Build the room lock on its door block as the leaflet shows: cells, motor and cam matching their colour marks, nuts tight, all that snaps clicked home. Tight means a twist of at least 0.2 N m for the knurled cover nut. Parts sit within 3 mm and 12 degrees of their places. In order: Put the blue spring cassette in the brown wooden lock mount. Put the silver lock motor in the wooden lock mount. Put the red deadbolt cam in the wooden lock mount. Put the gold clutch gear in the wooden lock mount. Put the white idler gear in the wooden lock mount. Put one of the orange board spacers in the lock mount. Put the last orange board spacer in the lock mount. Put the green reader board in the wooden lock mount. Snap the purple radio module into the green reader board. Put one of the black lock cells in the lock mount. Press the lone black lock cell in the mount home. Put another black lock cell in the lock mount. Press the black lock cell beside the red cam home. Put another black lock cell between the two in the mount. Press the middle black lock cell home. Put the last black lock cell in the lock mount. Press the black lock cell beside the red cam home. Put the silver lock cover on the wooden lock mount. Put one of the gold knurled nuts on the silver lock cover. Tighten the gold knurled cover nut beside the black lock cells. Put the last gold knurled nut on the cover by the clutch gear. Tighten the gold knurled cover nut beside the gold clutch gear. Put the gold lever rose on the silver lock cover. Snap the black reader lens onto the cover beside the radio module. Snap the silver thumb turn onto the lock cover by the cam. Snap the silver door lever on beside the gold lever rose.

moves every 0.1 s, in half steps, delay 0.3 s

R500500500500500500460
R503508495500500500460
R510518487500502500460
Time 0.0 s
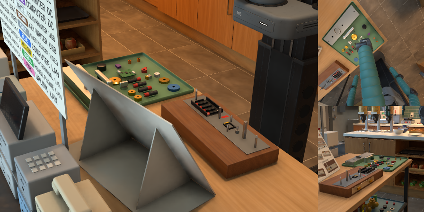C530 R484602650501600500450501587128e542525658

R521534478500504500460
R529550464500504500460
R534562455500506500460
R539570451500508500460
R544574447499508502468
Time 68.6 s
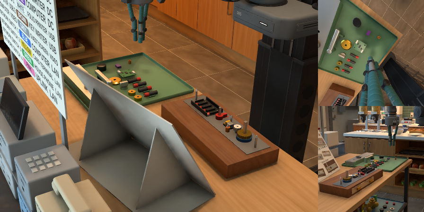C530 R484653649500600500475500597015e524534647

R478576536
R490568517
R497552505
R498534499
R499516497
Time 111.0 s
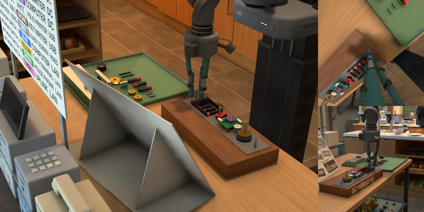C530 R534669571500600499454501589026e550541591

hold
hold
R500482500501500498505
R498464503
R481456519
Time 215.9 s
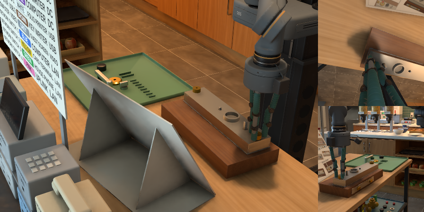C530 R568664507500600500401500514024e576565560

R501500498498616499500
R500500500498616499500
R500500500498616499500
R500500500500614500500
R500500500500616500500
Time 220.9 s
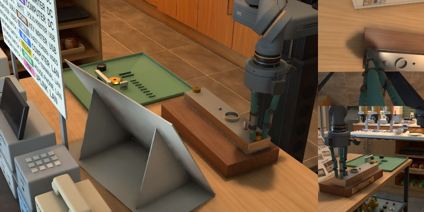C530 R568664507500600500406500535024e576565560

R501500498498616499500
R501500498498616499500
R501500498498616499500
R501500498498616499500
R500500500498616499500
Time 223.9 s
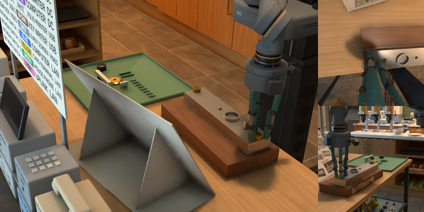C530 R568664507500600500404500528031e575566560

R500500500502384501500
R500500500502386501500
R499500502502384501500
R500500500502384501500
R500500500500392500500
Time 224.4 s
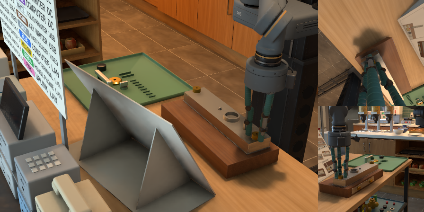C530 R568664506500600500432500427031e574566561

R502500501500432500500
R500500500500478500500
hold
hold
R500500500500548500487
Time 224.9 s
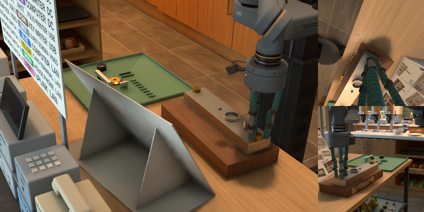C530 R568664507500600500520500402031e573567562

R499500502500594500500
R500500500500608500500
R502500501499610497500
R502500501499612497500
R502500501499610497500
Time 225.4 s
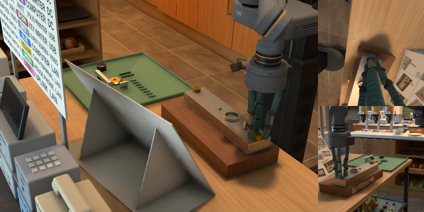C530 R568664506500600500486500401026e574567561

R503500499500610500492
R503500499500610500500
R503500499498610499500e511490497
R503500499498608499500
R503500499498610499500
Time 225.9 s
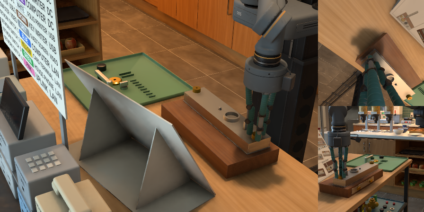C530 R568664507500600500407500463023e574567560

R503500499498612499500
R503500499498610499500
R503500499498610499500
R501500498498612499500
R501500498498608499500
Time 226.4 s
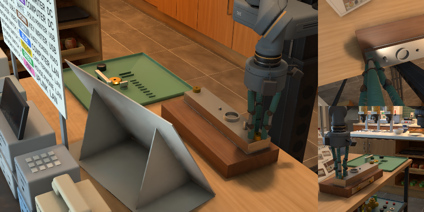C530 R568664507500600501422499563023e577565560

R501500498498610499500
R501500498498610499500
R500500500497610501500
R500500500497610501500
R500500500500612500500
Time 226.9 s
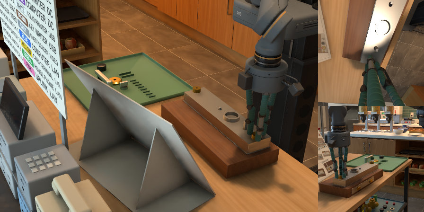C530 R568664507500600501517499599023e578565559

R500500500501610498500
R502500501498590499500
R503500502498566499500
R503500499500542500504
R501500498501526498492
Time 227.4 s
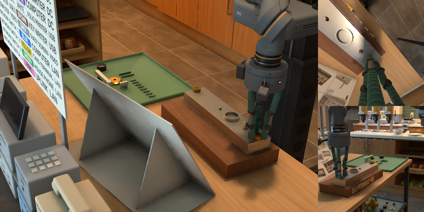C530 R568664506500600500593500538024e580566559

hold
hold
hold
hold
R501500498500516500490
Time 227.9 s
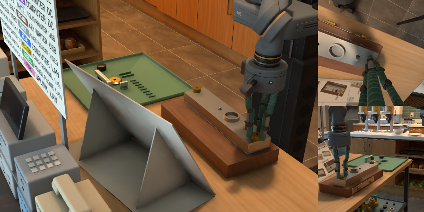C530 R568664507500600500600500504023e581566559

R501500498500534500500
R500500500500552500500
R500500500500560500500
R501500503500542500500
R502500501
hold
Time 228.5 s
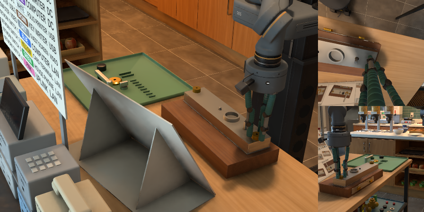C530 R568664506500600500599500484023e581566559

hold
R502500501500502500538
hold
hold
hold
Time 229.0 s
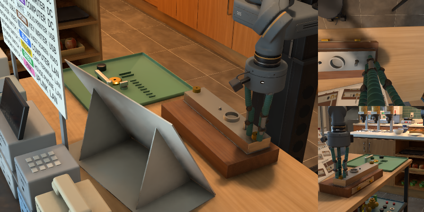C530 R568664506500600500594500466023e582567559

hold
hold
hold
hold
R500492500
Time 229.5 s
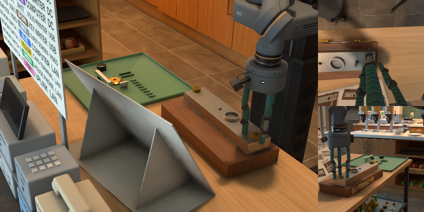C530 R568664507500600500594500466054e582566559

R500476500
R492462509500498500500
R476456528500494500500
R458462549500486500500
R443472566501480498500
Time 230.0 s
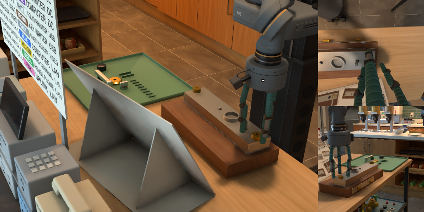C530 R568662507500600500594500466061e582565559

R432484576501474498500
R430492579502472501500e468464544
R432496580502470501500
R435498580503468499500
R432500580503466499500
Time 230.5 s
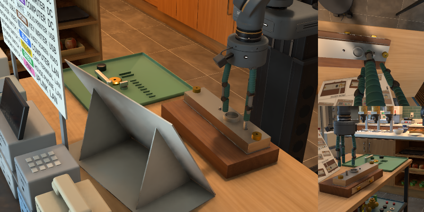C530 R556653521500600499598500481061e575552570

R429502581502466501500
R432500580502464501500
R432500580502462501500
R430500579502462501500
R429500581503462499500
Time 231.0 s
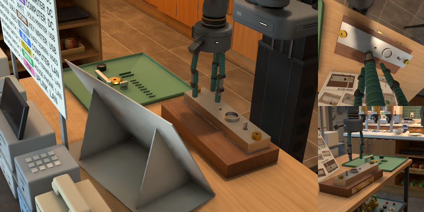C530 R537652542500600499599500512061e565544582

R432500580503460499500
R432500580502460501500
R432500580502462501500
R432500580502462501500
R432500580501460498500
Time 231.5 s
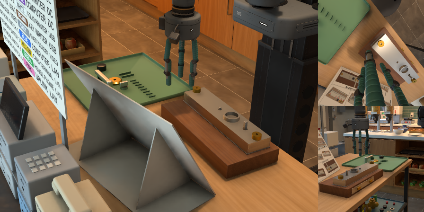C530 R518652564500600500588500547061e551540594

R433500579501462498500
R432500580502464501500
R432500580502464501500
R430500579500464500500
R430502579500466500500
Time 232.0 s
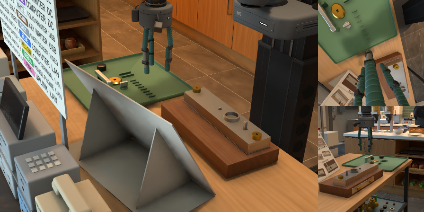C530 R499652586501600500565500576061e538539607

R432506580502468501500
R433512579502470501500
R435524575500474500500
R441542569499476502500
R452556555499480502500
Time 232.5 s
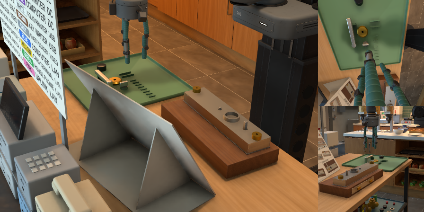C530 R480653608500600500536500593061e523542621

R469562535501488503500
R485556517
R494542506
R497526501
R500510500500500500500
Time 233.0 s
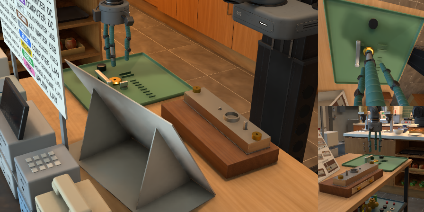C530 R465665625501600500516500599061e509552632

R500502500
hold
hold
hold
R498512496
R494526494
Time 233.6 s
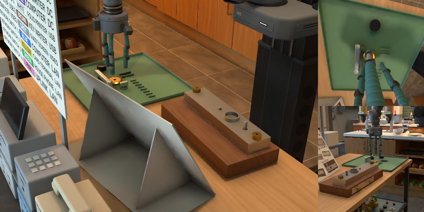C530 R464672626500600500516500599061e506556632

R496538495
R498544499
R500538500
R500526500
R500512500
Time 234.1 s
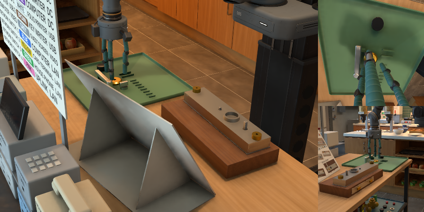C530 R464678625501600500516500599061e504560631

hold
R500500500
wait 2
R500502500500500500477
hold
R500500500
hold
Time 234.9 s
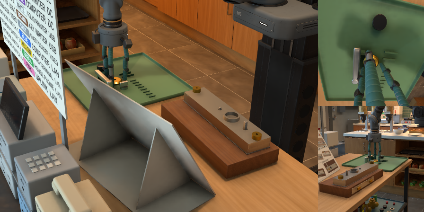C530 R464683625500600500516500599061e502564631

hold
hold
hold
hold
R500490500
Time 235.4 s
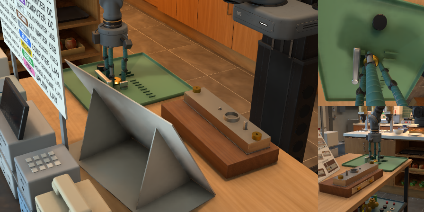C530 R464683625500600500516500599050e502564631

R500474500
R501452498
R504428498
R511414490
R521406478
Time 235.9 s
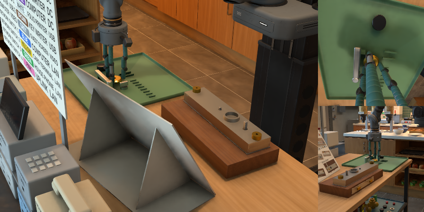C530 R464680625500600500516500599049e503562631

R538416460
R554434442
R564456427
R570476421
R572490420501502498500
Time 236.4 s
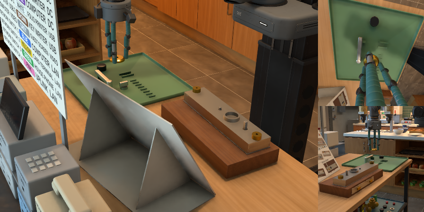C530 R468658620499600500516500599049e514547629

R571496422
R573498420
R574500418498500499500
R572500420
R572500420498502499500
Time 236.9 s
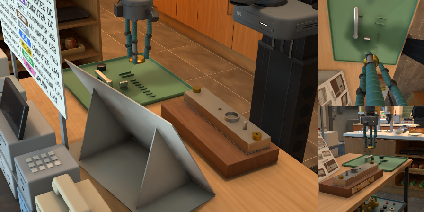C530 R487651599500600501517499598049e529539616

R572500420
R572500420
R572500420
R571500422
R572500420498502499500e554508451
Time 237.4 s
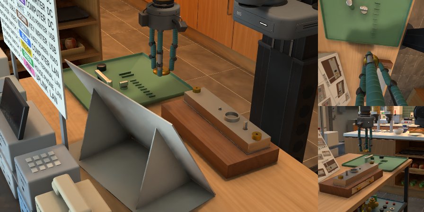C530 R508651577500600500518500598049e543537603

R572500420e553512453
R572500420
R572498420
R570498421
R573500420
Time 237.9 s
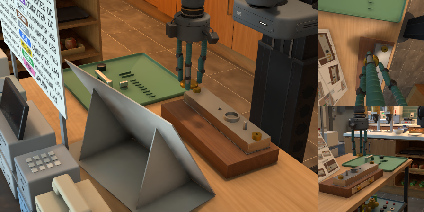C530 R528651555500600500519500598049e557539590

R572502420
R572504420498502499500
R566508428
R559512435
R544516452497500501500
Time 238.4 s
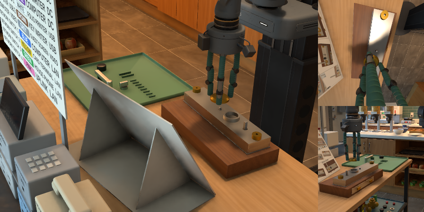C530 R548651533500600501519499598049e569544577

R527518472
R511514486
R503506495
R500502500
hold
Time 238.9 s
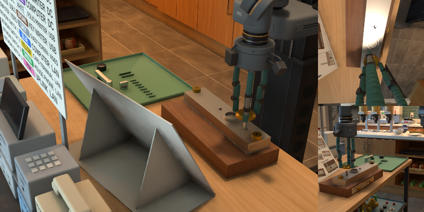C530 R562655518500600500520500598049e577552568

R500500500
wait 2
R498508499
R498516499
R498518499
R500512500
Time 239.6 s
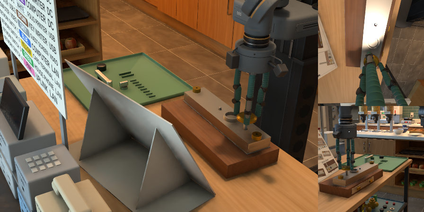C530 R563656518500600500520500598049e577553567

R502506501
hold
hold
hold
R500512500
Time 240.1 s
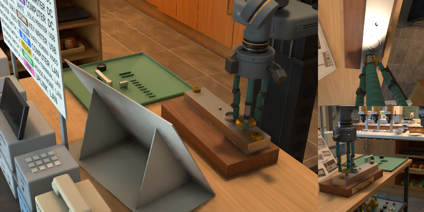C530 R563660518500600500520500598049e577555566

R500524500
R500524500
R500516500
hold
hold
